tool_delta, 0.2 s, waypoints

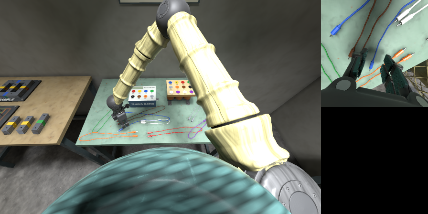R -263 744 420, -3 100 -1, 61 1 -80, 46. Base. Head -16 53. Camera 809, 0 80 60, 100 0 0

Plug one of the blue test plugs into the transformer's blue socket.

R499500508500500500500 B500500500 E500500
